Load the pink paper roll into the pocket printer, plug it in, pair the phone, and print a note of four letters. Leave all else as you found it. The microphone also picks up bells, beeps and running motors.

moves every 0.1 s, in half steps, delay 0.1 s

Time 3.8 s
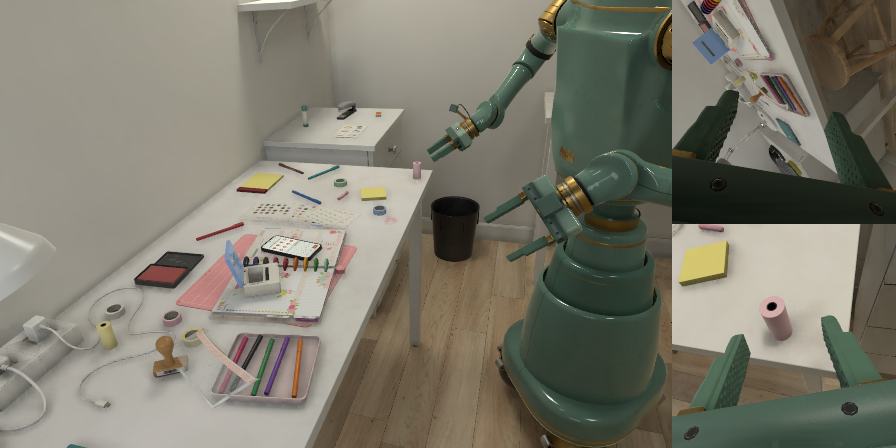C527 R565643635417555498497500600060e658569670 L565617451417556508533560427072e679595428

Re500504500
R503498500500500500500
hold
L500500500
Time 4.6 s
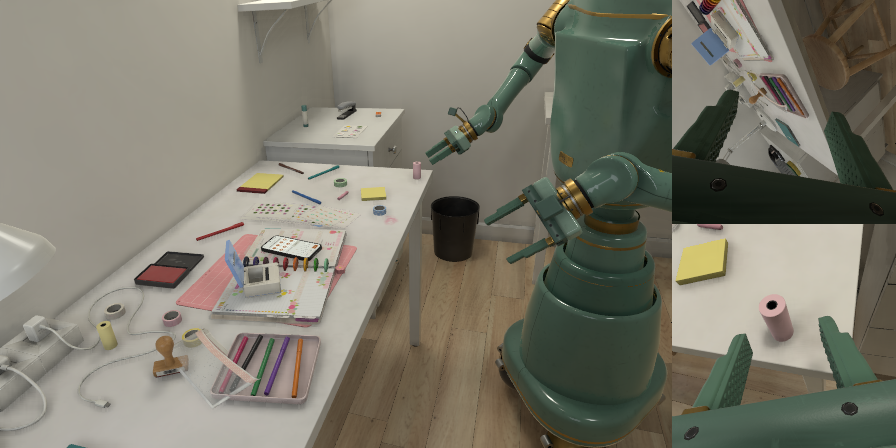C527 R563645634416555498497500600048e656572670 L565618451417556508533560427072e679599429

R456534489498500499493
R460528492
R472520497
R487508500
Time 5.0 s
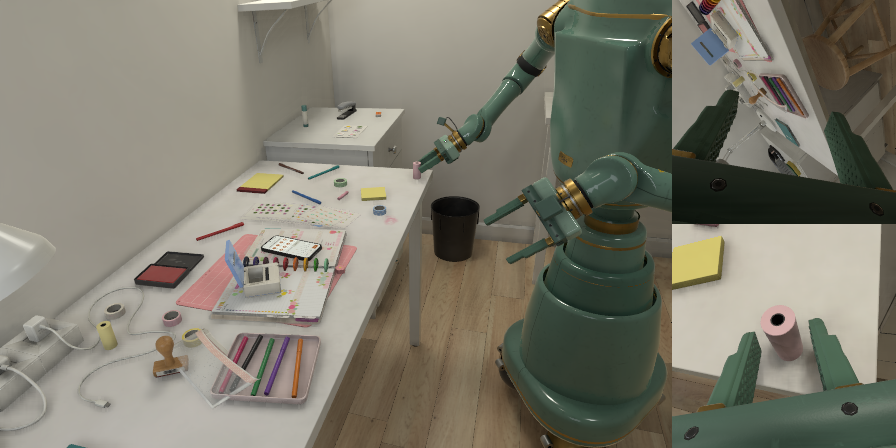C527 R554652632416555498497500600041e650580667 L565618451417556508533560427072e679599429

R496502499
hold
hold
R502498501500500500480
hold
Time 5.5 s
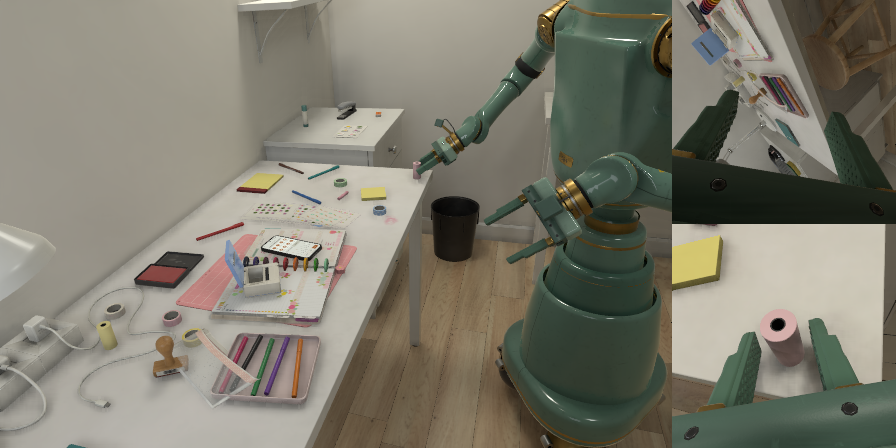C527 R553653632417555497497501600041e649582667 L565618451417556508533560427072e679599429

hold
R500500500
hold
R500500500500500500495
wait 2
R504476501500502497500 L502500497495504496500
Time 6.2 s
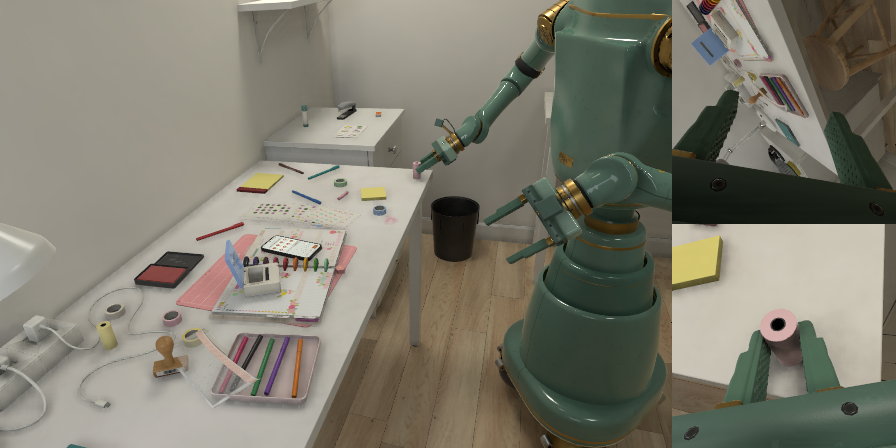C527 R553652632417555497497501600025e649581667 L565618451417556508533560427072e679599429

R510452497498504493500 L506498492487510490500
R506434482493506487500 L510498487478518483500
R501432466489510479500 L512498484471524478500
R491446443488512473500 L513498483465530473500
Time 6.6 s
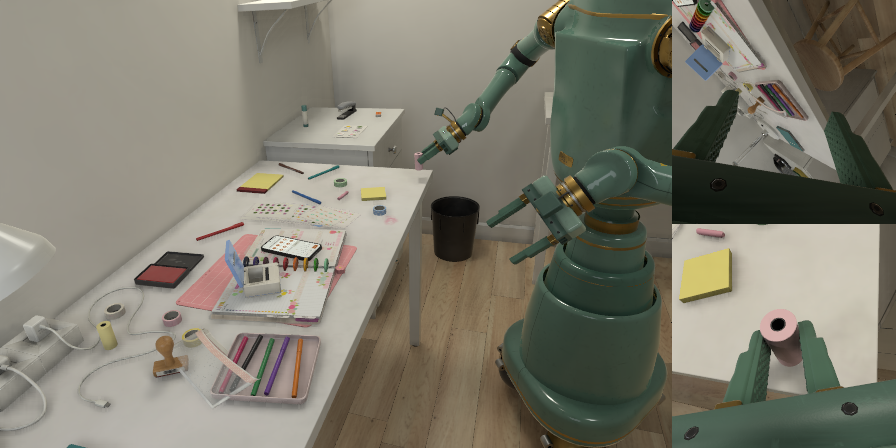C527 R555642630420560498501504600025e646573671 L566618449423563508530548418072e677594423

R483466424486514469500 L516496479462532471500
R481480413484514468500 L517496478463534469500
R483486407484514468500 L517492478465536471500
R492490401483514467500 L515490477467538470500
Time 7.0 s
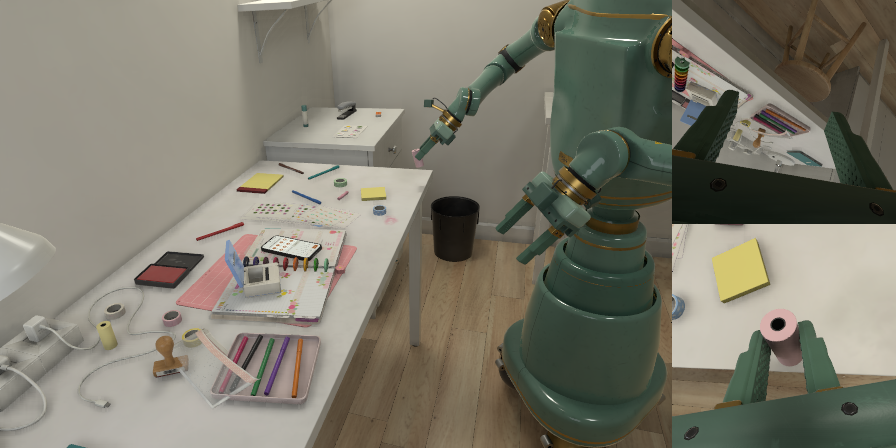C527 R551636614435576499513512598025e635576669 L569617444440579505516519403072e668577410

R504490400483512467500 L516488479470540470500
R516490399484512468500e444574425 L516484479473542469500
R526488399484514468500e446564419 L516482479476544469500
R532488399484514468500e445552418 L515478481479546469500
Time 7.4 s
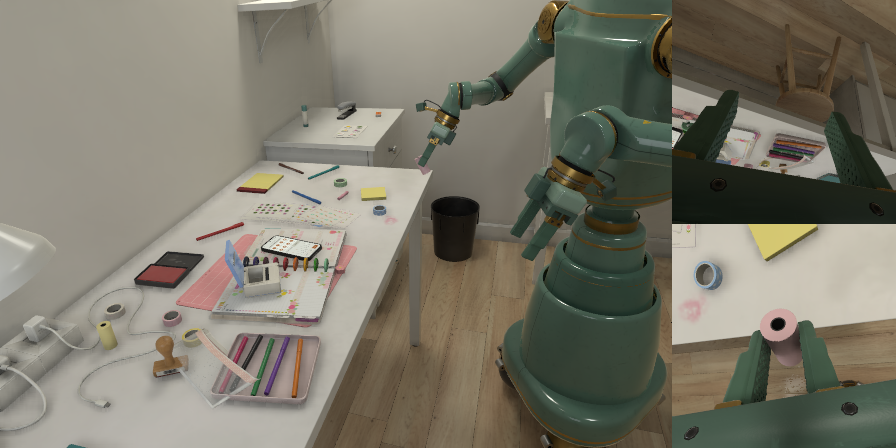C527 R553634592455589494526519595025e623594655 L573614440459591502488497401072e660566404

R536488397484514468500 L514476485483546469500
R535490398484514468500 L514474485486548469500
R531486400484514468500 L512474484487548470497
R526486399484514468500 L511476486487550470500
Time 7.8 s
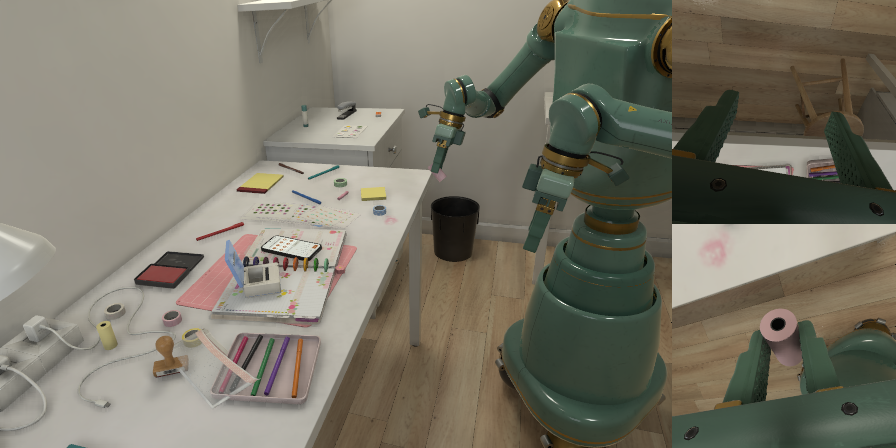C527 R560631571475596487540522589025e611602638 L576609436481598501453492412072e652565404

R522486401484514468500 L508480486485550473497
R518486401483514467500e449498428 L505484486484552478500e457508510
R515484401483514467500e457498427 L501488486482552481497
R514484403484514468500e465496428 L498494486482552484500
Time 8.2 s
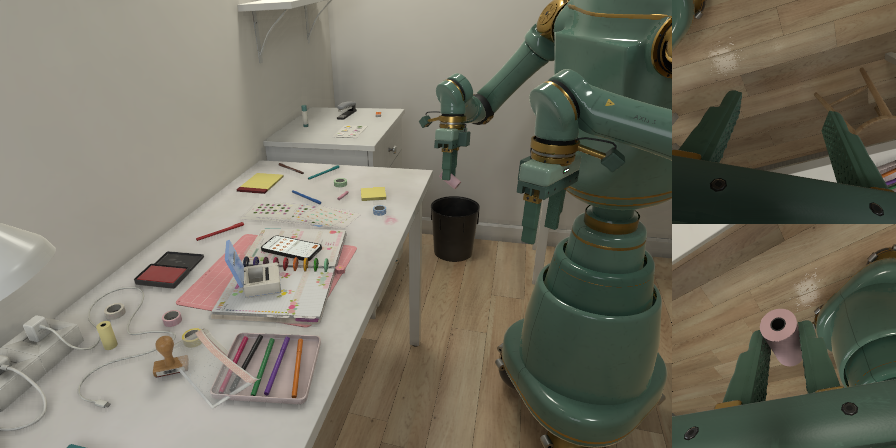C527 R564628550496598478553520582025e599602623 L577605433498600495423495436064e643565406

R512482401484514468500e470494427 L495498486481552488496
R512482401481514468500e479496426 L494504488480554493500
R511482400483514469500e484496425 L492508491481554498496e495508504
R510482402483514469500e490494424 L489510492482554501500
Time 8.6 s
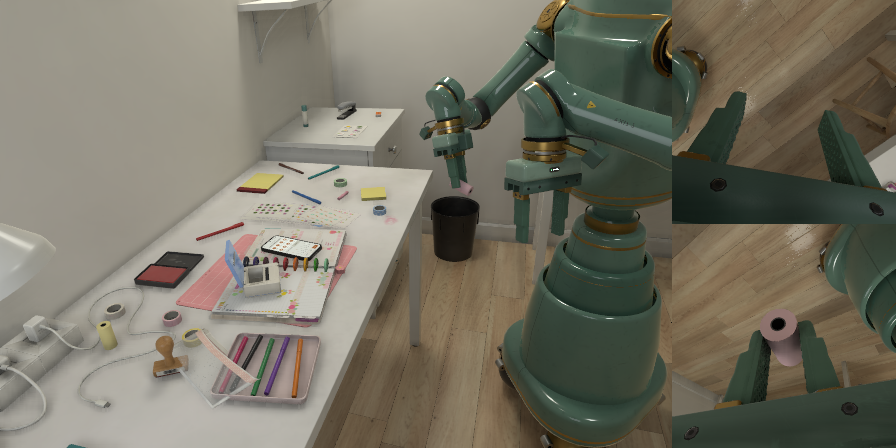C527 R567624529517593467565515574025e592601607 L576605430501598482404496472056e638567408

R509482406485514471500e496494429 L487514490480554503496
R507486425485512476500 L486516492479556504500
R504490448489510484500 L485516493479554504496
R501494473493506492500 L484514495479554504500
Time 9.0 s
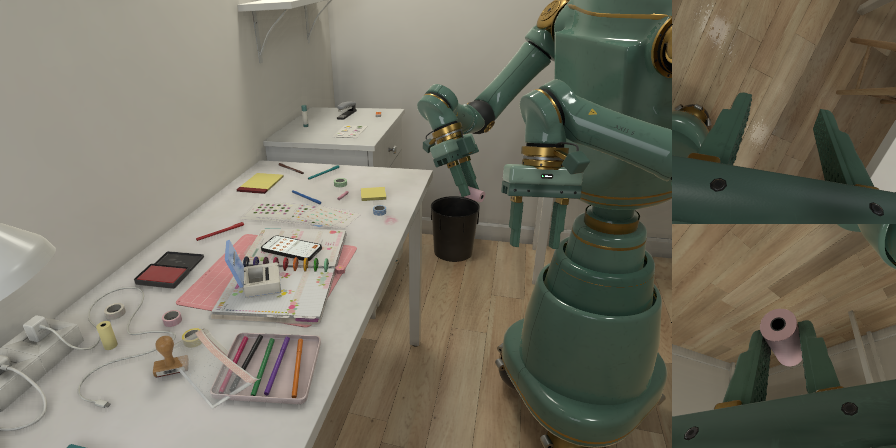C527 R569621511531585457573507568025e590599592 L573609428489595470401493513048e640572409

L485514493480554503496
L485516493480556503500
L485516496482554504497
L487512497482548504500
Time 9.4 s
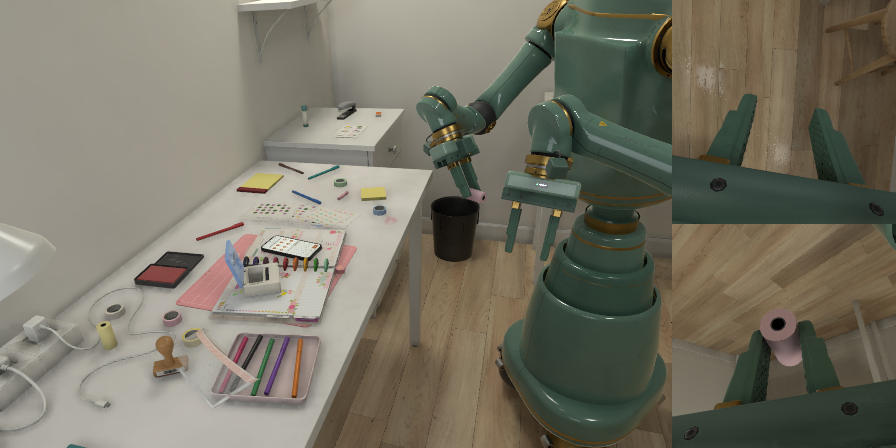C527 R569620509532583455575507566025e590599589 L569612427474590465414495552041e644580412

L488510499485542503500
L491508498488532503500
L494504498493522502500
L497502500496512502500
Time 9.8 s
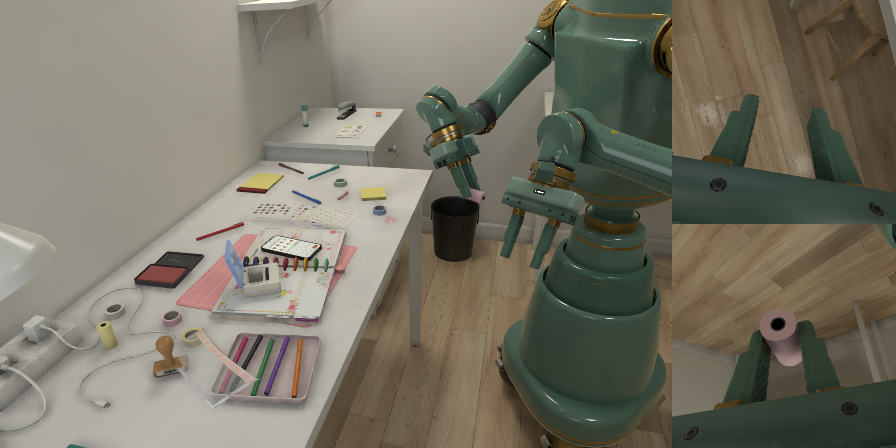C527 R569621509532583455575507566025e590599590 L567615427462586466432499573041e650581412

hold
L502500501500500500500
hold
hold
L500498500
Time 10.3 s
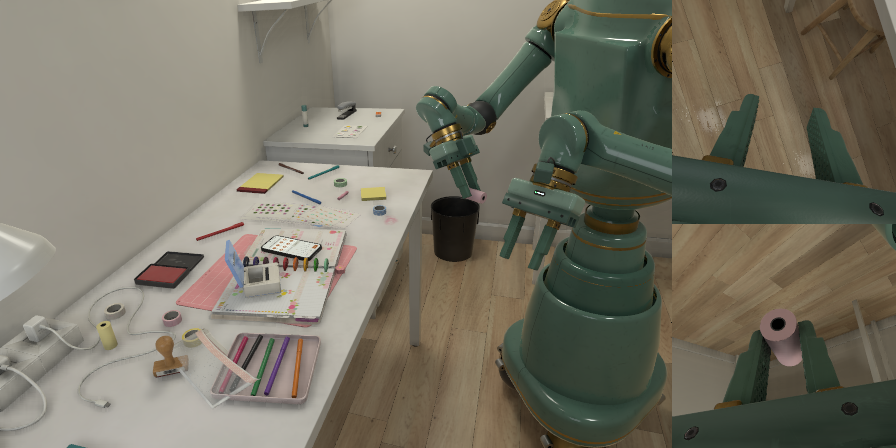C527 R569621509532583455575507566025e590599590 L567615426461585466434500575041e651581411

B501501499
B503503498
B505505496
B507506494
B509508493
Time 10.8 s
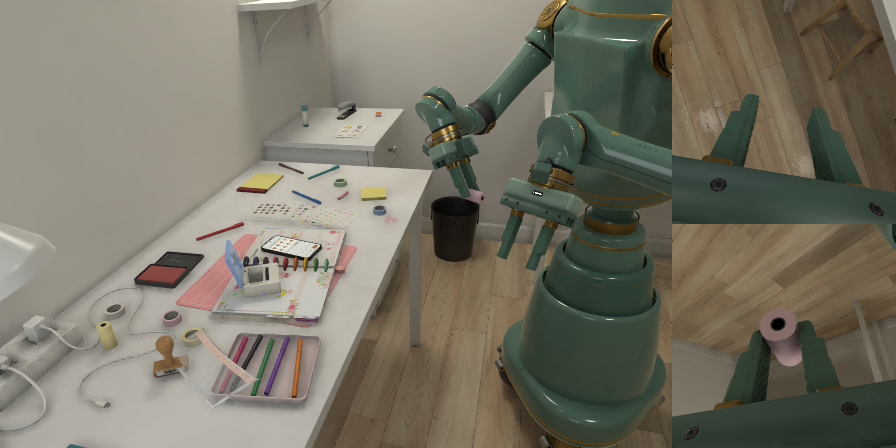C527 R568621508531583455575507566025e590599589 L565615426460585466435500576041e649581410

B511511492
B513513490
B515514488
B517515486
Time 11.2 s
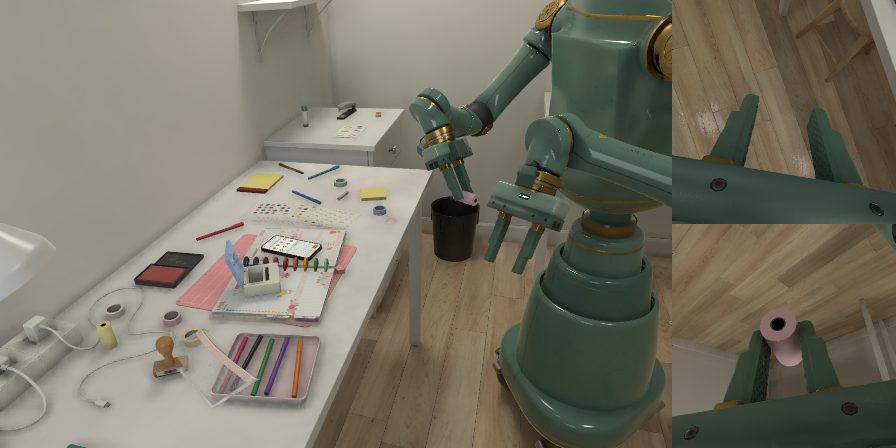C527 R563621506530583454577507564025e587599586 L558615424460585467437500577041e642581406

B519517485
B521519484
R501500498 B523521483
B524522481
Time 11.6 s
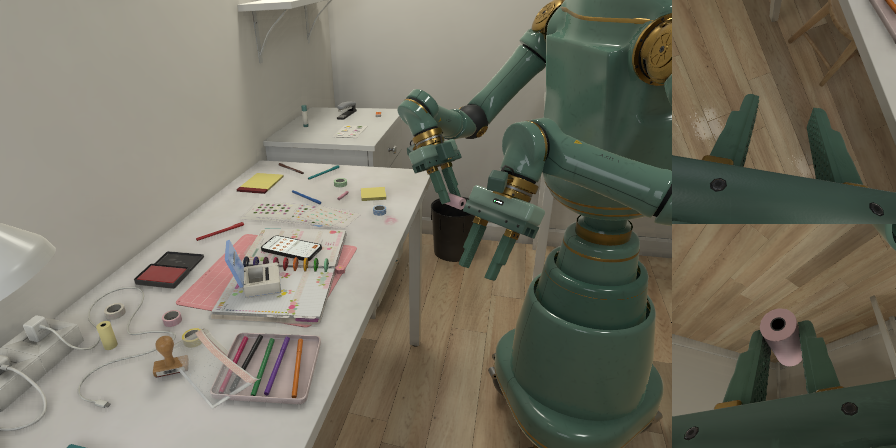C527 R555620503528583453579507561025e582599581 L546615421458585469440500580041e629581399

B525523480
B526524480
B528525479
B529526478
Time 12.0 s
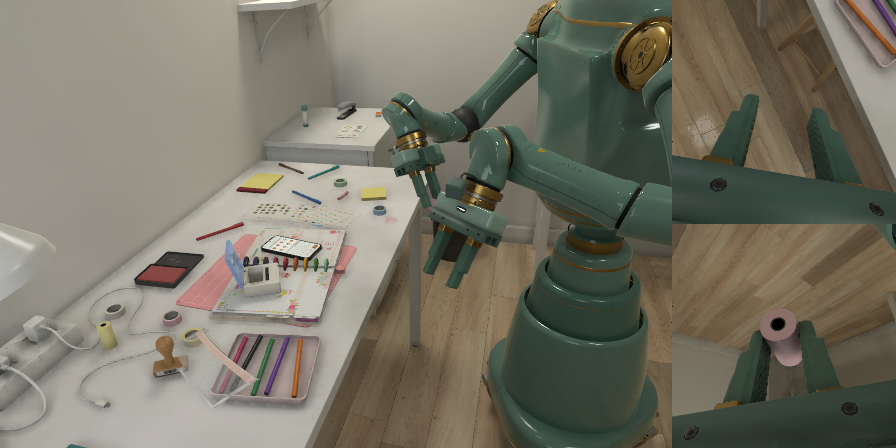C527 R543621498526583451583507556025e575599575 L530615417457585471445500583041e612581391

B530527477
B530528476
B531529475
B532529475
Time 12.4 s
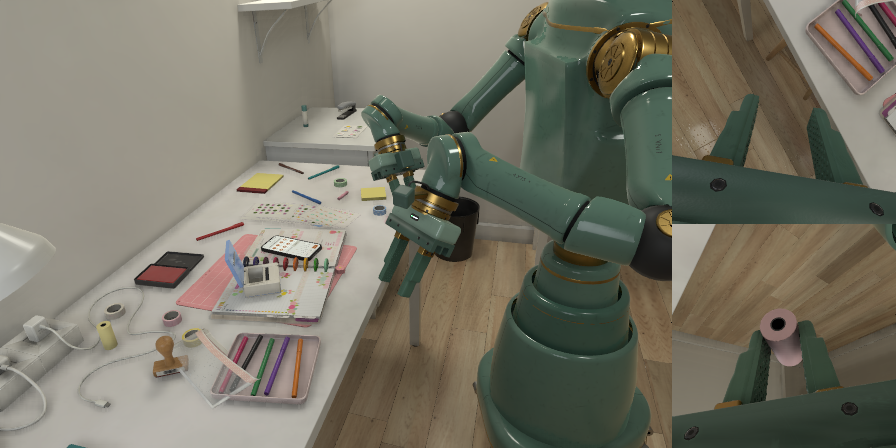C527 R530621494522583450586507550025e567599569 L511615414455585474450500587041e591581382

B532529476
B532529475
B533529475
B533529475
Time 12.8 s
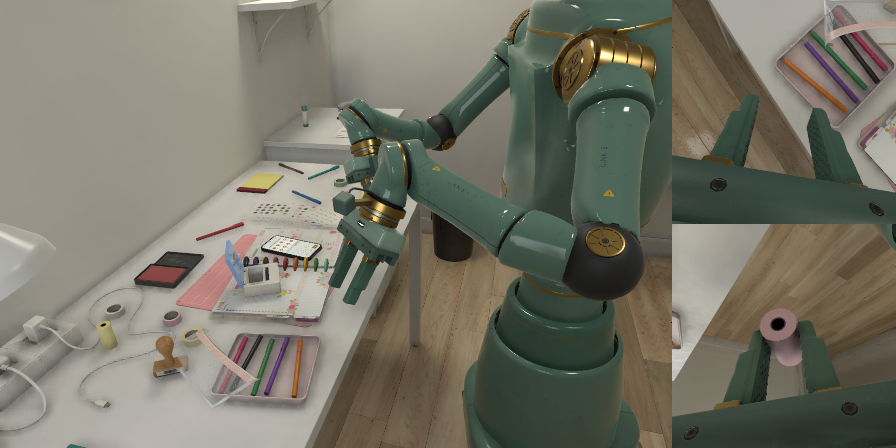C527 R515621490519583448590507544025e557599562 L490615411453585478457500590041e568581374

B532529475
B531529475
B531529476
B531528477
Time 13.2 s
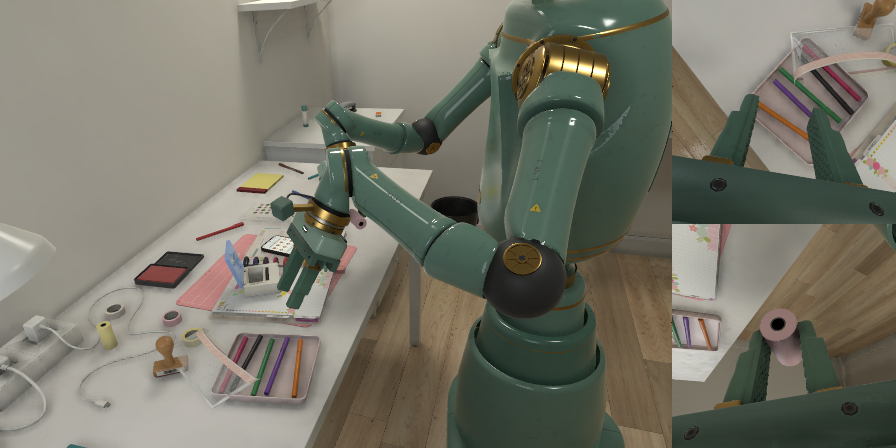C527 R499621488515583447593507537025e547599557 L469615411452585481464500593041e544581368

B530527477
B529526477
B528525478
B527524480
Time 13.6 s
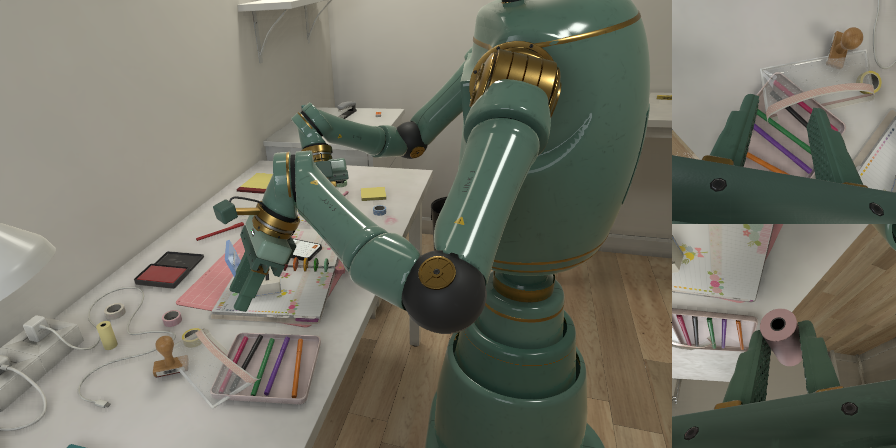C527 R485621487511583446595507531025e537599552 L450615412450585485470500595041e521581364

B525523480
B524522481
B522521483
B521519484
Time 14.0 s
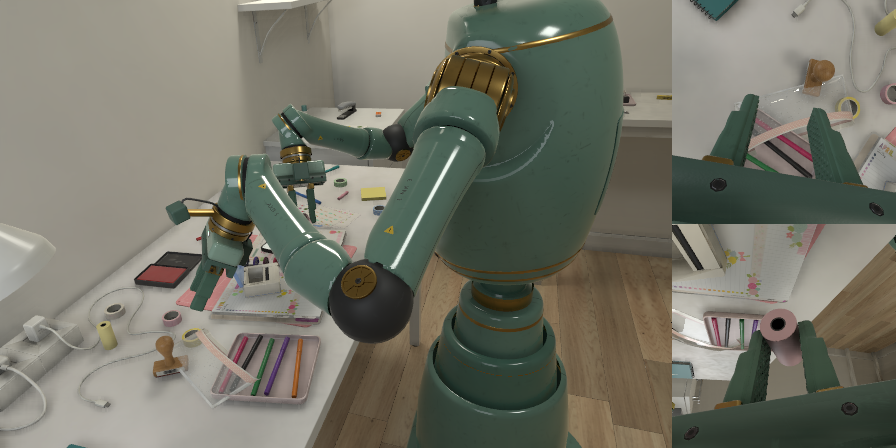C527 R472621487508583446596507525025e528599549 L433615414450586488476500597041e501581362

B519518485
B517516486
B515514488
B514512490
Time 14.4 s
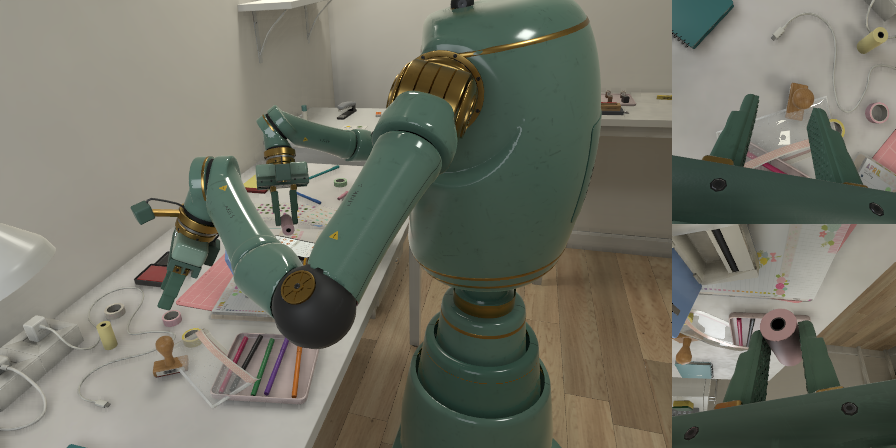C527 R463621487506583445598507521025e521599546 L420615416449586490480500598041e486581361

B512511491
B509509492
B507507494
B505505496
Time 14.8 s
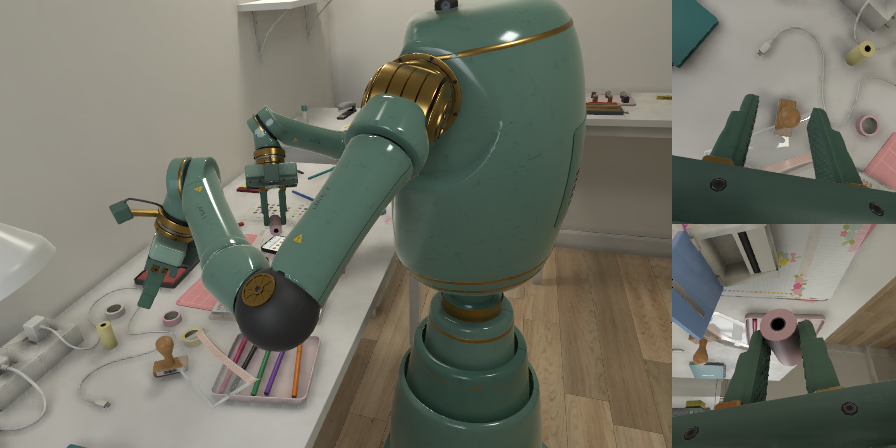C527 R457621487504583445598507518025e517599545 L412615418449586491483500599041e476581361

B503503498
hold
hold
R492520497 L489518494496504495497
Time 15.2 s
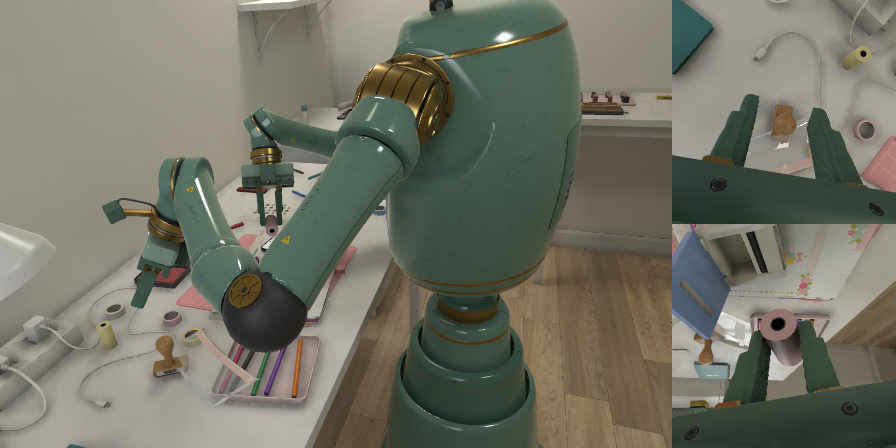C527 R455621487504583445598507517025e516599544 L410615418449586492484500599041e474581361

R482542494 L473542487493508487495
R470564490 L455566480490514480500
R467572490 L445578476488516476497
R472564491 L444588475486518472500
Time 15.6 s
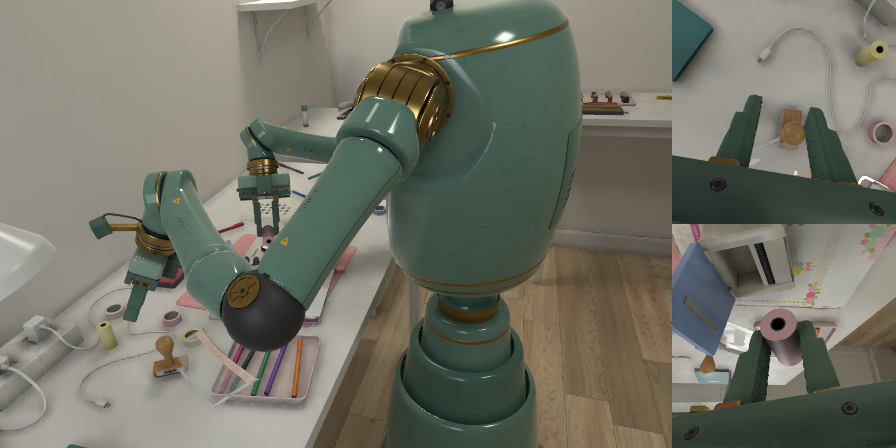C527 R452628486504583445598507518025e516600540 L405623416456589490489505599036e473583364

R479544494502502501500 L443588472486518472497
R490522497 L442588474486520472500
R497508500 L445584473486520472500
L457568477489520472500
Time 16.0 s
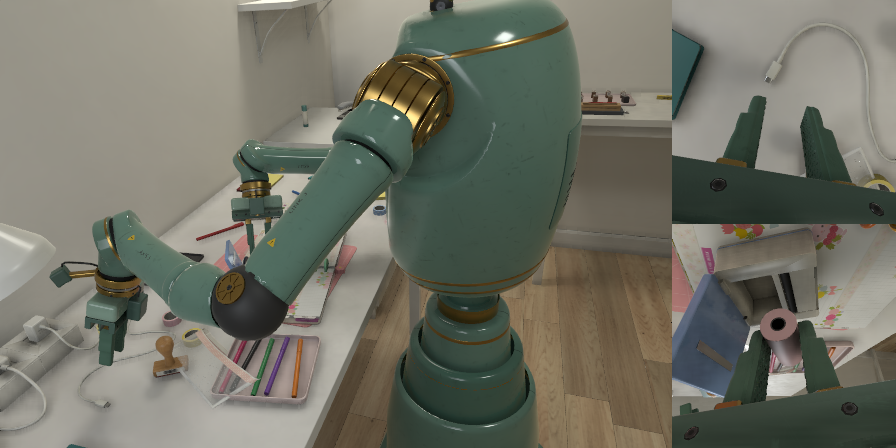C527 R447638484504584445598507517025e514600535 L393642410474595486505516599030e466587375

L469550481490520470500
L485530486492520471500
L497514490495520471500
L502502494498516476500
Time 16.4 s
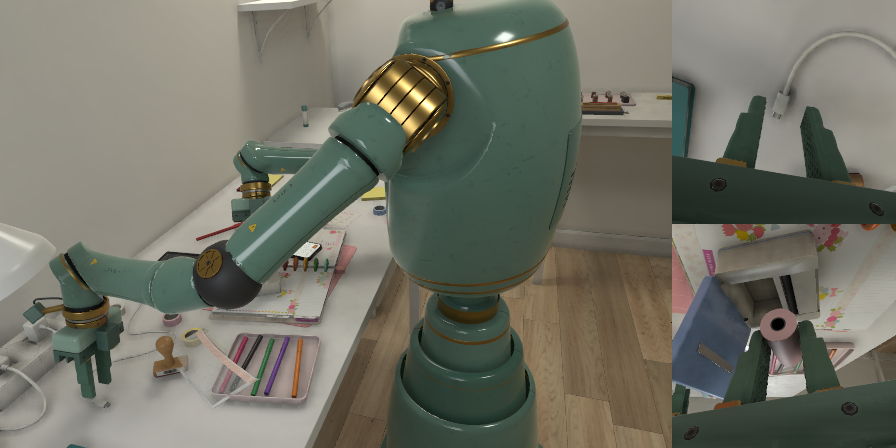C527 R447639484504584445598507517025e514601535 L386653405493598481523520595030e456587391

L502498497498512483500
L501498498499506492500
hold
hold
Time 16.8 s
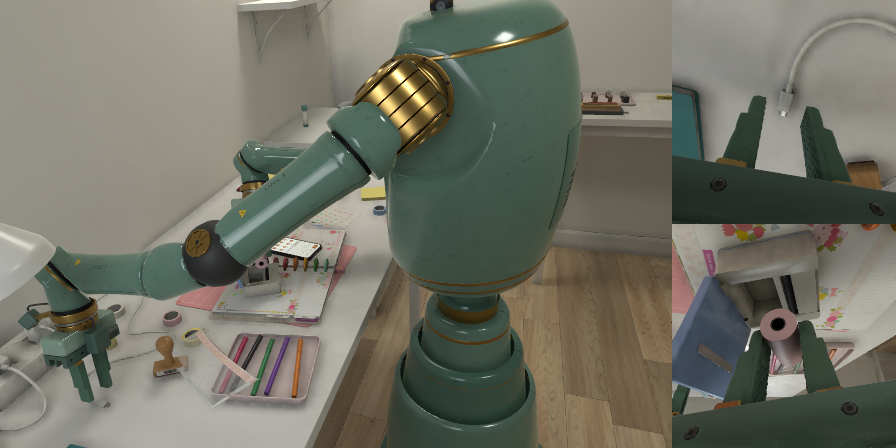C527 R447639484504584445598507517025e514601535 L386654404504598480534518592030e452583398

hold
R491508498
R481520495
R479528494
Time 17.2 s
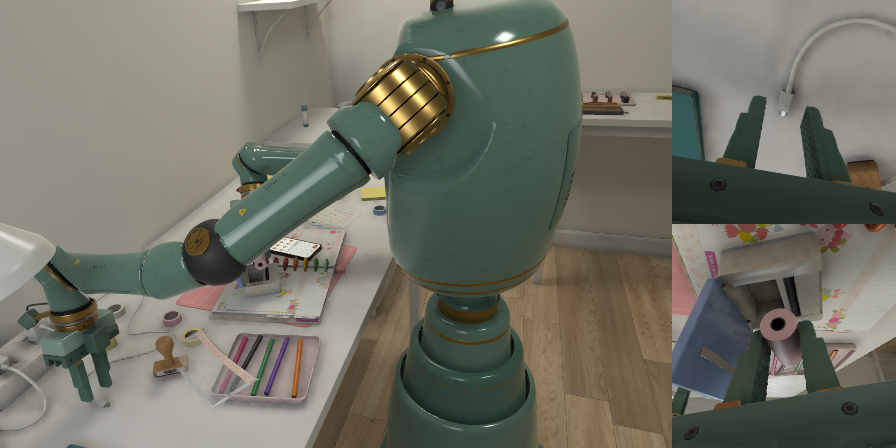C527 R446640484504583445598507517025e514600534 L386653404504598480534518593030e452583398

R485528496
R491526498 L503498500
R496522499
R500512500
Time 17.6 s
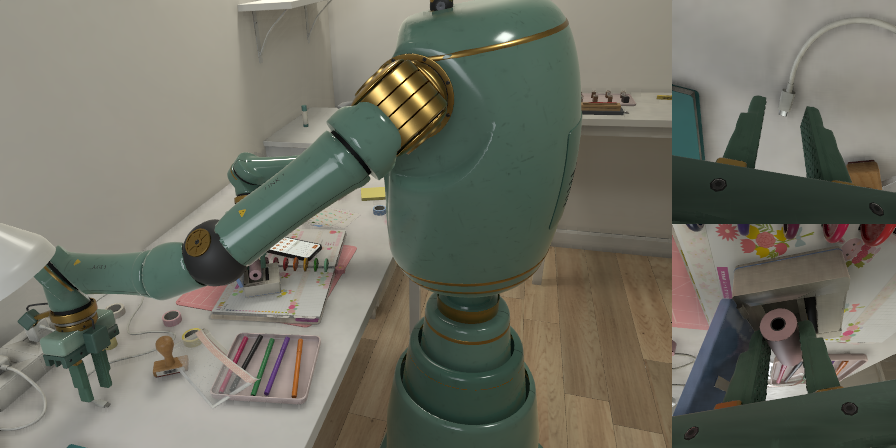C527 R443646483504584445598507517025e511598531 L386653404504598480534518593030e452583398

R500504500499500502510
R502500501500500500507
hold
hold
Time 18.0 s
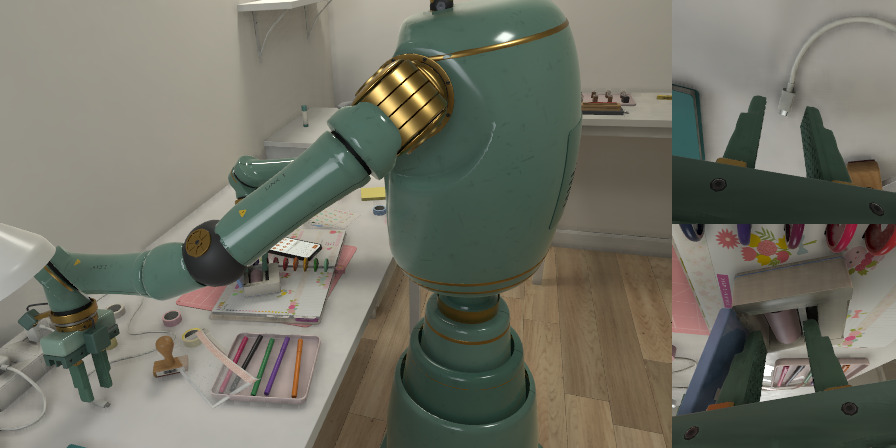C527 R443647484504584445598507517032e511598531 L386653404504598480533518593030e452583398

hold
hold
R498482499504494505494 L500504500509500502497
R496464499509488512484 L497510500518500503495
R494448498514484518500 L497516498525500504500
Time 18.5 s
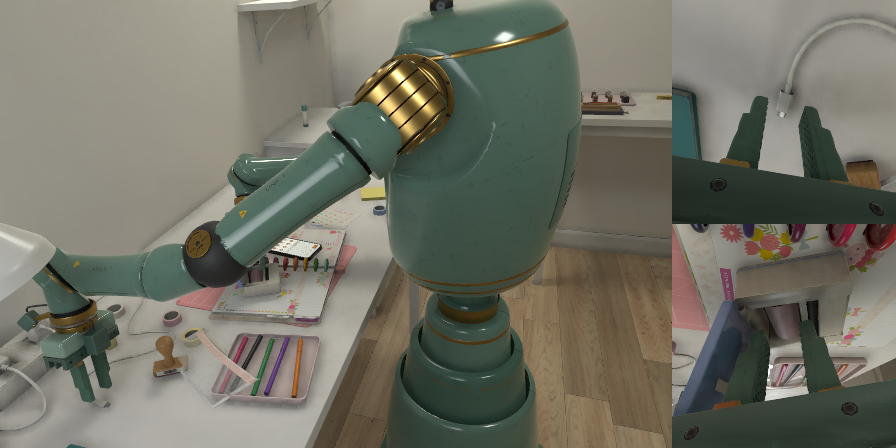C527 R443645483503585447598509520016e511598531 L386654404504599484533514593025e452584397

R494440498516480522493 L497518498526502505497
R491438498517478523500e492492501 L498522499519502505500
R487444497519478525500 L498520499509500504500
R479456494519478525500 L502514501
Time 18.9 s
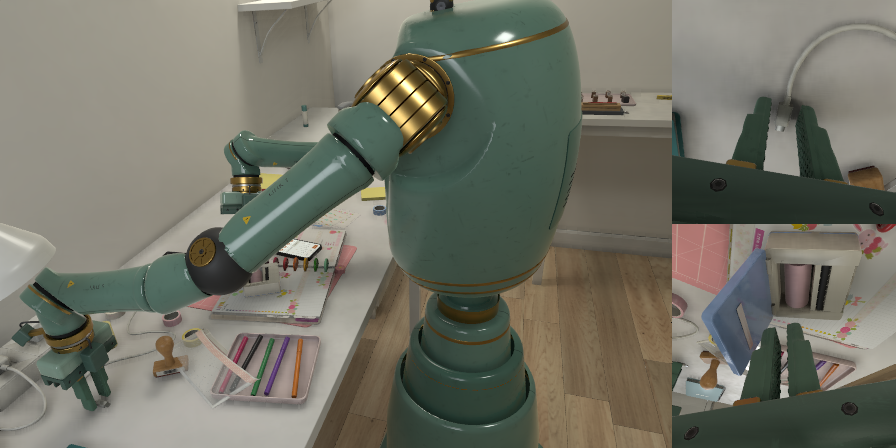C527 R441633483496590457591521536008e510597532 L385659404501600499534501594022e454584394

R473466492519478522492 L500504500500500500478
R469472491519476522500 L500500500500500500500
R466478492519476525500
R464490491519478525500
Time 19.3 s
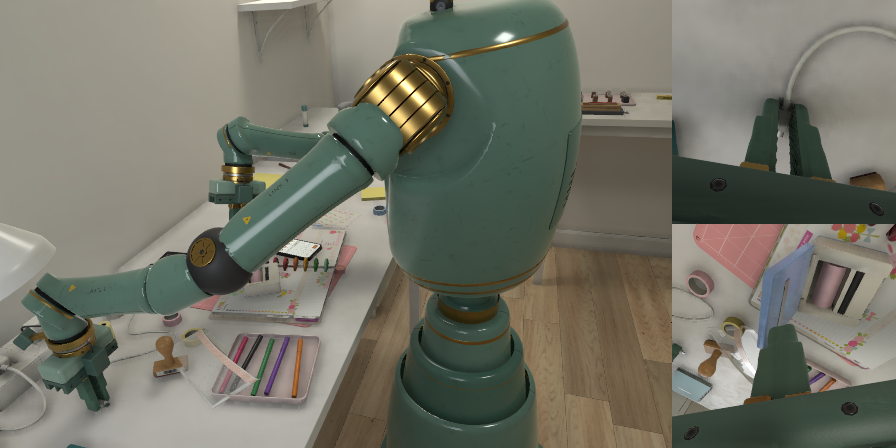C527 R435626482486594468579530554000e506592531 L385660404500600500534500594011e454585395

R462502491519478525500
R459524491517478523500
R459540494516478525500 L502496501
R469542494518478526500 L500490503494500498500
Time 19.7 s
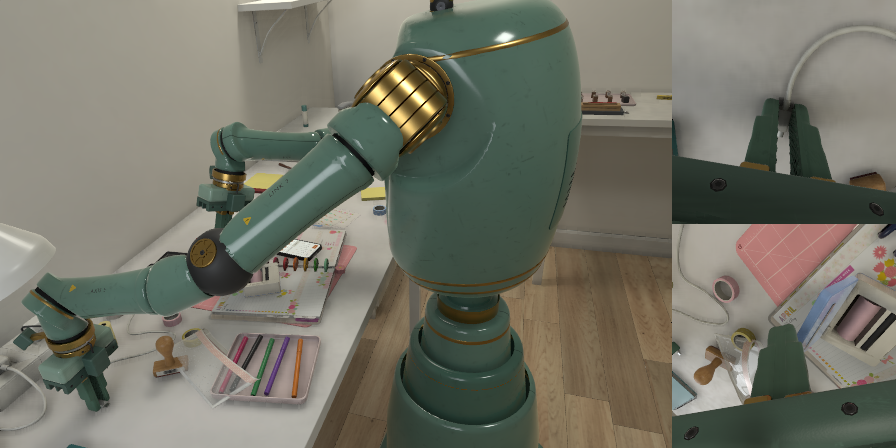C527 R426629480475594478563534570000e503589528 L385660404500600499534501594011e454585395

R484532498518478526500 L501480506485500496500
R512510504518478526500 L500470507479500494500
R538490509519478525500 L500464510476500495500
R551486509519478525500 L500468510478500496500
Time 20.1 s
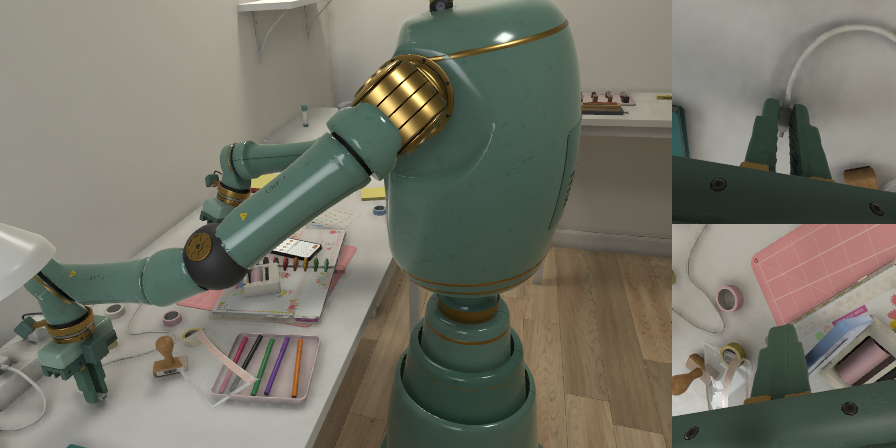C527 R425633480460590484544534583000e505591529 L385655405503599489534509594011e453584397

R550492508517478523500 L498478506484500498500
R548498506517478523500 L500490503
R545500507517478523500 L500496500498500499500
R544506508517480523500 L501498498
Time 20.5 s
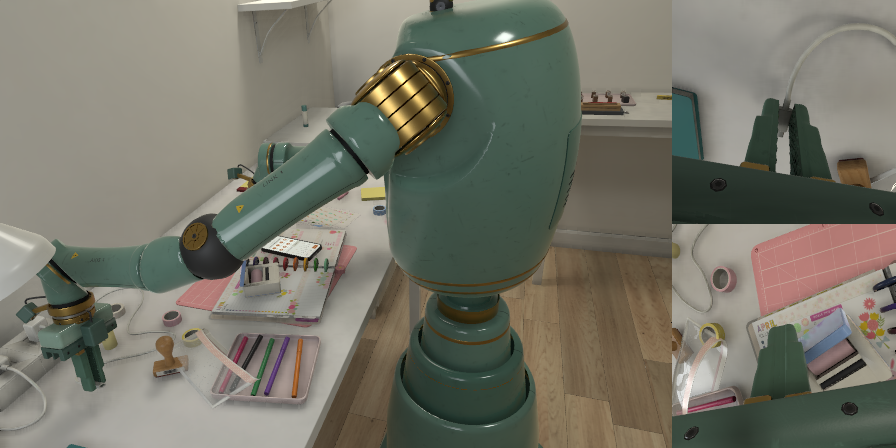C527 R436631481447584488524528593000e513599538 L384652406505598480534518592011e451582400

R542512507519480522500
R541518506519478522500
R539522505517480521500
R538530506512486517500
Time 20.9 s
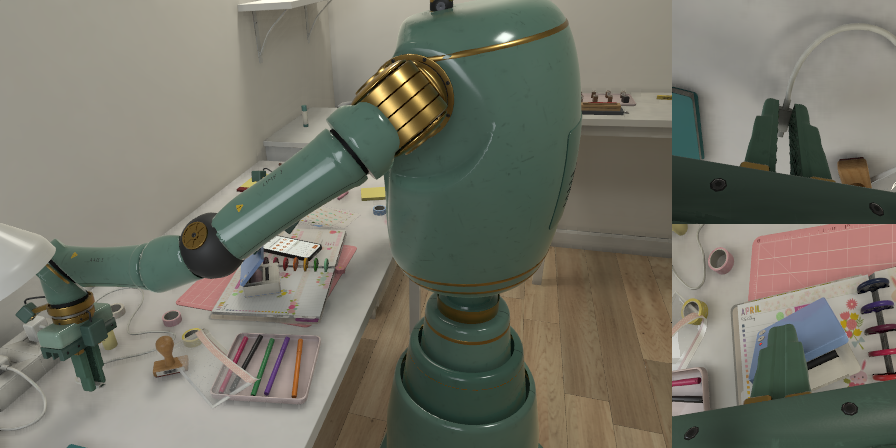C527 R444634483435575490505518598000e520602547 L384652406505598480534517592011e450582401

R534534505507490510500
R526534505
R518530503502498501500
R512526501
